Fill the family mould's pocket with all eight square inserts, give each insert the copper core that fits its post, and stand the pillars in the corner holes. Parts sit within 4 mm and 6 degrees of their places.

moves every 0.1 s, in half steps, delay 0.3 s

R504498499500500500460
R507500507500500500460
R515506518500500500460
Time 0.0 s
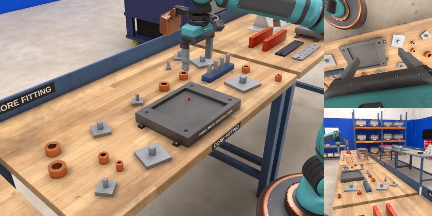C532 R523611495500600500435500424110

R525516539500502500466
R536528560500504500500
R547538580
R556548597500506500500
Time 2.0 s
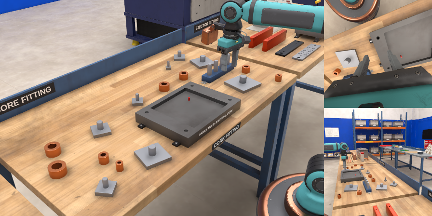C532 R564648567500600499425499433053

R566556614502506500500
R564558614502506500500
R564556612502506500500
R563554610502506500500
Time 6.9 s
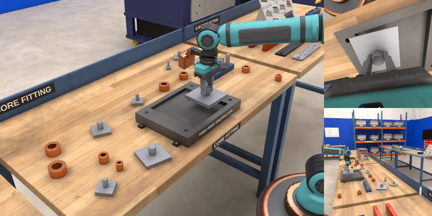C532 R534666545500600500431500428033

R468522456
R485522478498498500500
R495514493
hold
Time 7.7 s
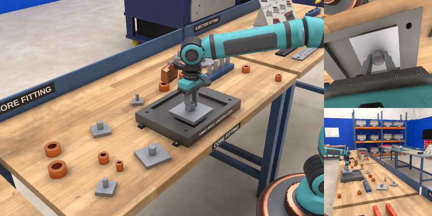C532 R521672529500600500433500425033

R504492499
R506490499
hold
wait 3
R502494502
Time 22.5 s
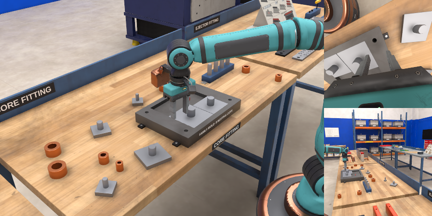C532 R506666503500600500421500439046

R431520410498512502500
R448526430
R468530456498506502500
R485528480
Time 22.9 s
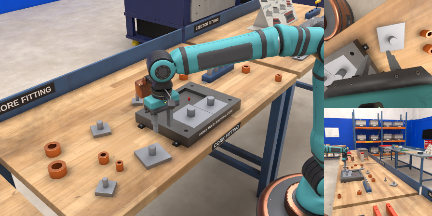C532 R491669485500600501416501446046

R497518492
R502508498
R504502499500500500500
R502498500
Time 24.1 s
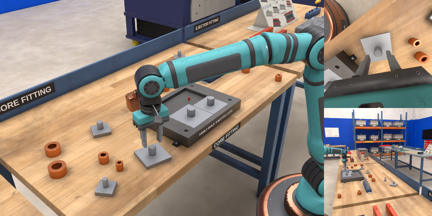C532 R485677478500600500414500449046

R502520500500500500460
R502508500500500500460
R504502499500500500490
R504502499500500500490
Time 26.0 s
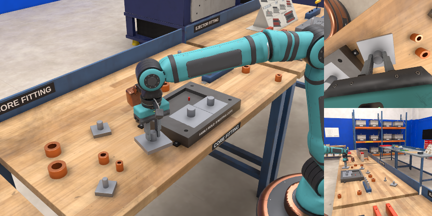C532 R487669486500600499416500445026

R531472637498482498500
R531480637498482498500
R531486639498482498500
R531492637498482498500
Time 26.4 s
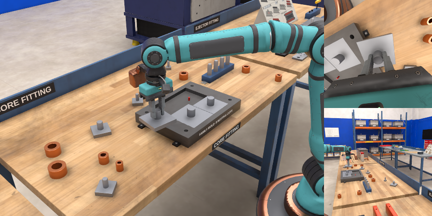C532 R491661507502600497422500437026

R530506631498484498500
R526522618498484498500
R520540590500488498500
R514550561500492498500
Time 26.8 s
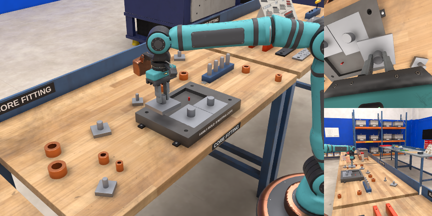C532 R495660529503600496429499429026

R508546531
R506534513
R505516503
R504506501
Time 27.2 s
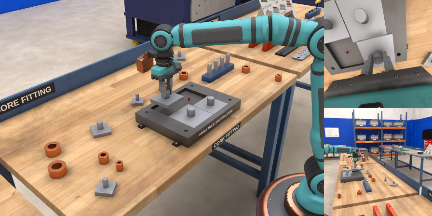C532 R498666543504600495434499425026

hold
hold
R502494500
hold
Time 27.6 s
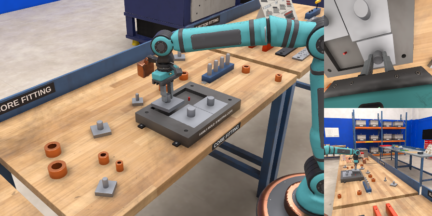C532 R499671544505600495434500425026

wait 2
R502498500
R502502500
R502506500
R502506500
R500504502
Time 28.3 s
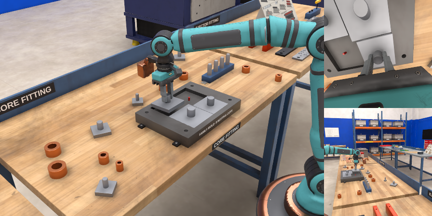C532 R499671544505600495434500425026

R500502502
R498502500502500502500
R499504496505500503500
R499506494505500507500
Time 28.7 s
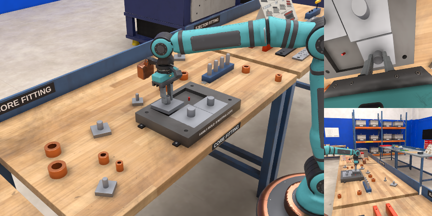C532 R498673544505600495434500425026

R501508496507500509500
R502508498
R502508500505500505500
R502508500
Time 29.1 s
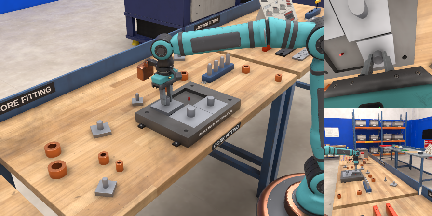C532 R498674544503600498434500425026

R502508500
R502506500
hold
hold
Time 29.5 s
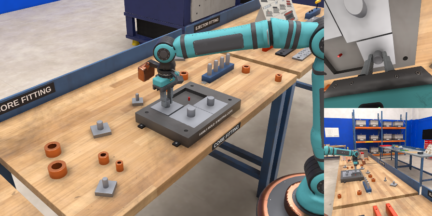C532 R498677544500600500434500425026

R502502500500500500510
R502500500
R502496500
R504484499
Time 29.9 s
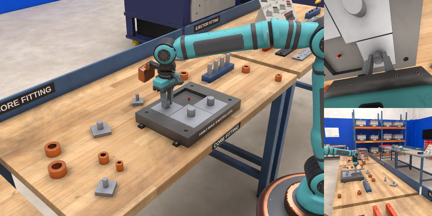C532 R498677544500600500434500425026

R504468499
R502448500
R494428497500502500508
R466428486500508500500
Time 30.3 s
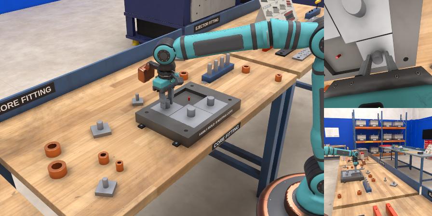C532 R498676544500600500434500425036

R431442471500514500500
R404468459500520500500
R387488453500524500500
R382500449498526500500
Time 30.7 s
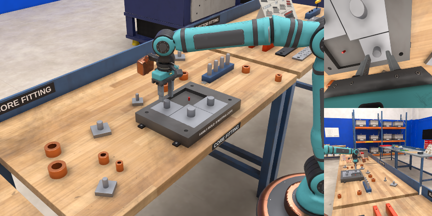C532 R495666543500600500432500427044

R380506450498526500500
R382510449500526500500
R380510450500526502500
R380512450500526502500
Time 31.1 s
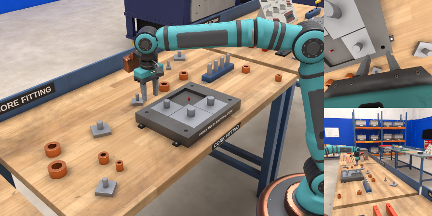C532 R477664535500600500423500436044

R382512449500526502500
R384514449500524500500
R388514451498524500500
R401520457498522500500
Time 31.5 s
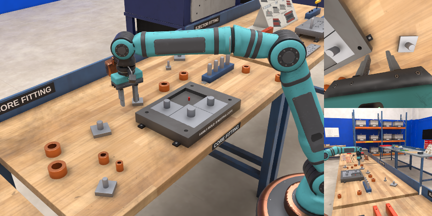C532 R457666527500600500415500448044

R421526466498518502500
R449530479
R474530487500506502500
R491520495
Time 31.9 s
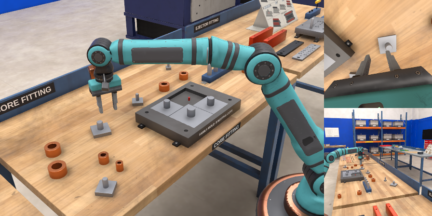C532 R439669520500600500408500460044

R500512498
R502504500500500500500
hold
hold
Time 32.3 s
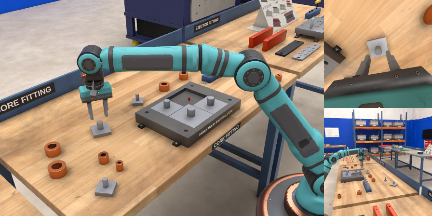C532 R433674517500600500407500463044

hold
R504500499
R504514499
R504530499
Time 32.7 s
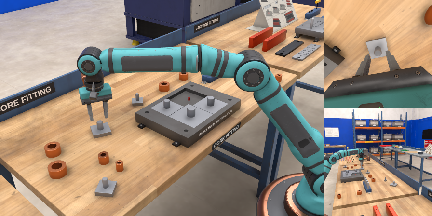C532 R433675517500600500407500463044

R502544502
R502546502
R502538502
R502524500500500500460
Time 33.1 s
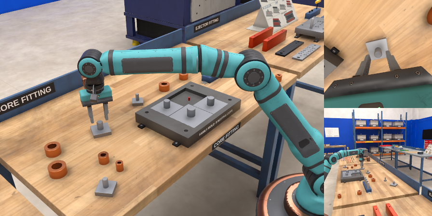C532 R433679517500600500407500463044

R504512499500500500460
R502502500500500500460
hold
hold
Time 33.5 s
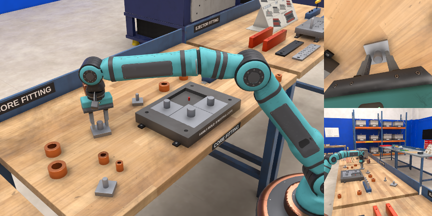C532 R433685517500600500407500463023

hold
R504484501
R508466503
R524442513500496500500
R546422524500492500500
R574416540502486498500
R598420555502484498500
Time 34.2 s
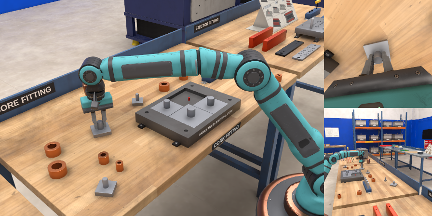C532 R434683518500600500407500463023

R616432565501480496500
R625444572501478496500
R627452572503478495500
R629456573503478495500
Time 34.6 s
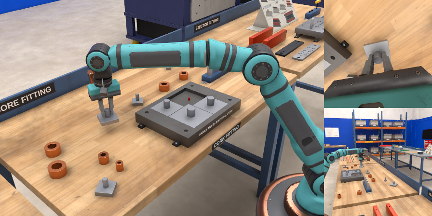C532 R445670524501600501410501457023

R629456573503478495500
R631458575503478495500
R631462575504478497500
R631466575504476497500
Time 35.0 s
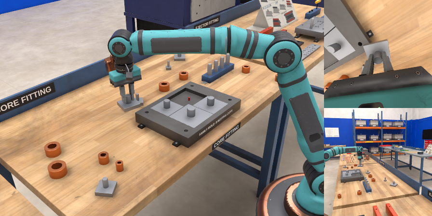C532 R466663536503600502416504446023

R631476575504476497500
R629490575503476495500
R620514568503480495500
R607538558503482495500
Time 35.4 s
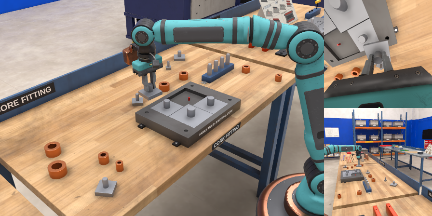C532 R484658546504600504423506437023

R578558542504488497500
R548564526502492500500
R524554515
R511540507500498500500
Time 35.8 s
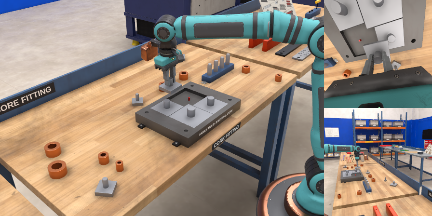C532 R505661559506600506432509427023

hold
R504508499
hold
hold
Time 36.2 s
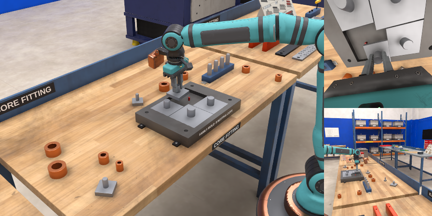C532 R510670561506600507434509425023

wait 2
R502498500
R502502500
R502506500
R502508500
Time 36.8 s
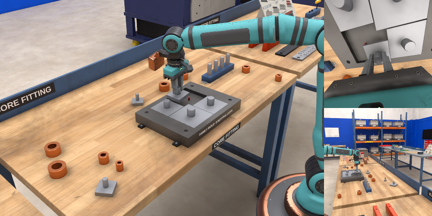C532 R510671561506600507434509425023

R500506498
R500504498
R500504500498500502500
R499506504495500505500
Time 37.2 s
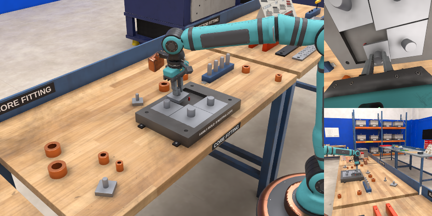C532 R509673561506600507434509425023

R499506504491500507500
R501508504489500510500
R503508504489500510500
R502510502
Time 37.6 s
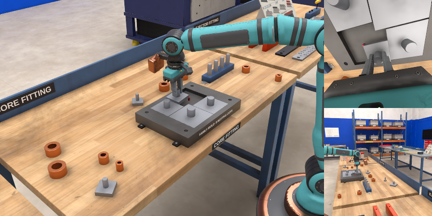C532 R509674561504600505434506425023

R502510502
R500508500
R500506500
R500504500
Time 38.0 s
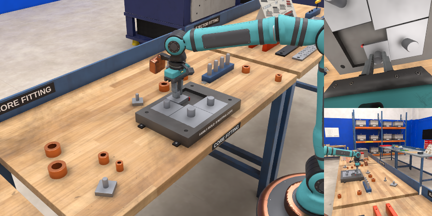C532 R509676562500600500434500425023

hold
hold
R502502500500500500511
R502498500
R502492500
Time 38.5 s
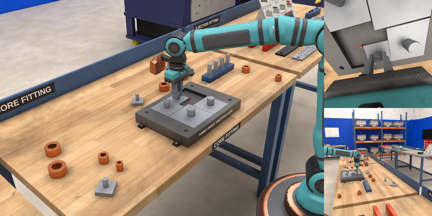C532 R509677562500600500434500425023

R504476499
R504458501
R503436508500498502500
R503422524500496502500
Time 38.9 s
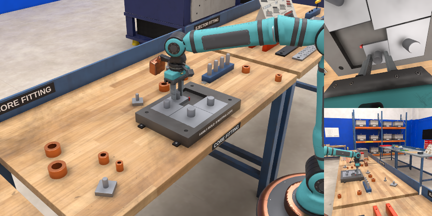C532 R509677562500600500434500425034

R506430560500490500500
R507450598500486500507
R509476626500482500500
R509492638500480500500
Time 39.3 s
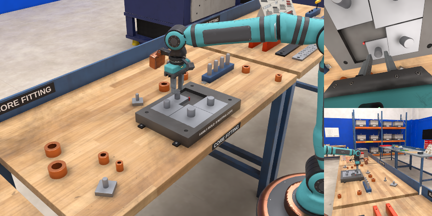C532 R509668564499600500435500424034

R511502640500478500500
R511506642500478500500
R511508642502478500500
R509508642502478500500
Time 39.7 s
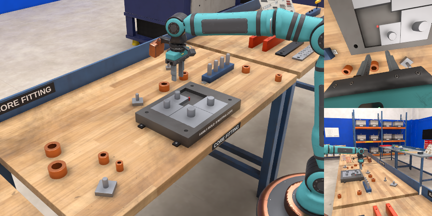C532 R510664583500600500443500418041

R509508640502478500500
R509506640500478500500
R509508640500480500500
R509508642502480500500
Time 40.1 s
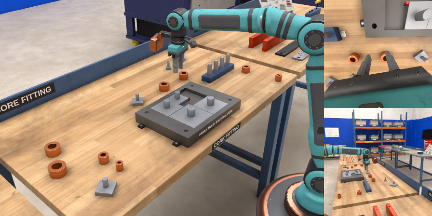C532 R511665606500600500454500411041

R509508640502478500500
R509508640502478500500
R509508640500478500500
R509508640500478500500
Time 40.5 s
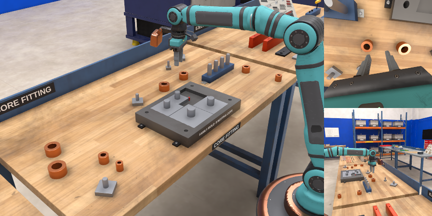C532 R512667629500600500465500406041

R509508640502478500500
R509508640502478500500
R509508640502480500500
R509508640500480500500
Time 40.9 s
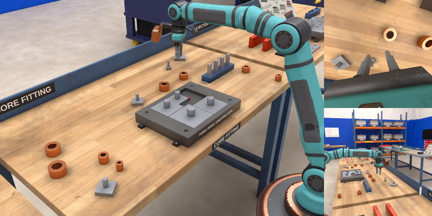C532 R514668652500600499477499403041

R508508636500480500500
R509508628500480500500
R507510610502482500500
R506512588502486500500
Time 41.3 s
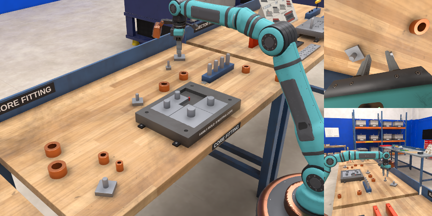C532 R515670675500600499488499401041

R504518556
R502520528
hold
R500506500
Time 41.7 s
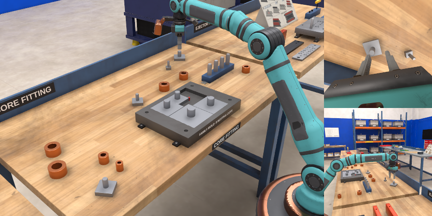C532 R516672693500600500498500400041

hold
hold
hold
hold
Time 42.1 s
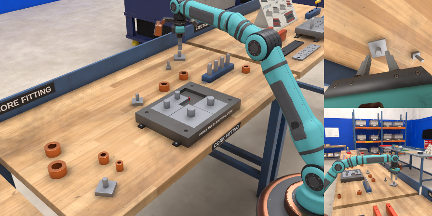C532 R516674696500600500499500400041

R499508496
R499522496
R499538494
R499548496
R499546496
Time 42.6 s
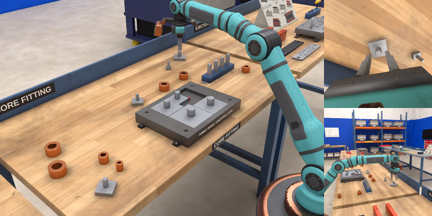C532 R516675696500600500499500400041

R500534498500498500460
R500518498
hold
hold
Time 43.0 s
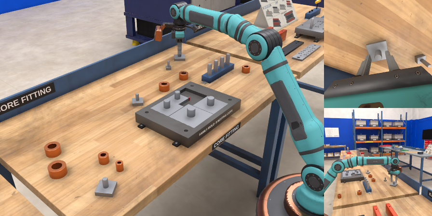C532 R516683696500600500499500400041

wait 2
R501488496
R503472490500502500500
R501452466500506500500
R504436437500510500500
R503436401502516498500
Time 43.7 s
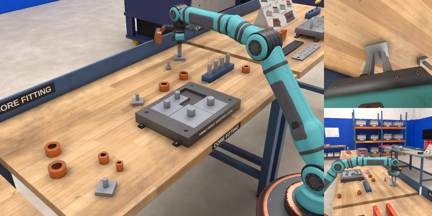C532 R516684696500600500500500400020

R505446376501520496500
R505460360499524496500
R506470352499524496500
R508478350499526496500
